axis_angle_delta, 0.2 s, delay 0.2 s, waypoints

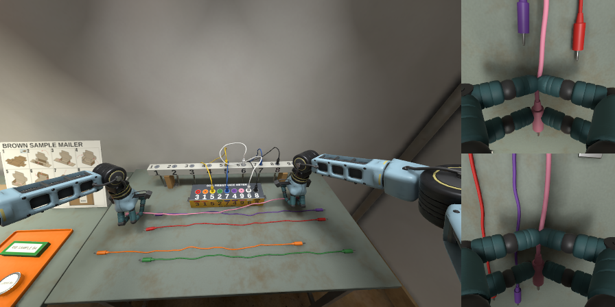R 548 -269 837, 0 4 -100, 100 7 1, 0, tips 19 -5 108, 19 7 108, -19 11 107, -19 -11 107. L 501 351 836, 0 -4 -100, -100 -8 0, 0, tips 19 6 108, 19 -7 108, -19 -11 107, -19 11 107. Base. Camera 142 -2 1392, 81 -3 -59, -3 -100 0

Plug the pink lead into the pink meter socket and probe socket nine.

right position: 0.6 -0.4 3.9; rotation: 0.71 0.02 -0.71 10.1; thumb: 0.0 0.8 -0.6; index: 0.0 -1.3 -1.0; middle: 0.0 -1.1 -0.8; ring: 0.0 1.1 -0.8
left position: 0.5 -1.5 3.7; rotation: -0.92 -0.09 0.38 9.8; thumb: 0.0 -0.8 -0.6; index: 0.0 1.3 -1.0; middle: 0.0 1.1 -0.8; ring: 0.0 -1.1 -0.8
base: 0.1 0.0 0.0
